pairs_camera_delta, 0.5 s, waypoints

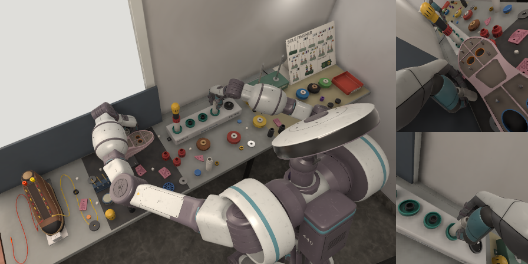R 102 -160 1680, -2 58 82, -50 -71 49, 22, tips 21 35 153, 33 78 154, 9 78 154. L -387 3 1585, -25 48 84, -85 30 -43, 23, tips 22 -36 152, 34 -80 155, 9 -79 154. Base. Camera 1403, 1 -58 -81

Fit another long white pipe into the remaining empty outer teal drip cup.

R: position x=+0 y=+1 z=+1 rotation rx=-0.2 ry=+0.6 rz=-0.4 grip=-15 thumb thumb_x=+2 thumb_y=+21 thumb_z=-6 index index_x=-2 index_y=-11 index_z=-4 middle middle_x=+0 middle_y=-11 middle_z=-4 | L: position x=+0 y=-6 z=-10 rotation rx=+0.2 ry=-0.3 rz=-0.6 grip=-15 thumb thumb_x=+2 thumb_y=-21 thumb_z=-6 index index_x=-2 index_y=+13 index_z=-4 middle middle_x=-1 middle_y=+10 middle_z=-4 | base forward=+1 left=+0 turn_left=+0.0
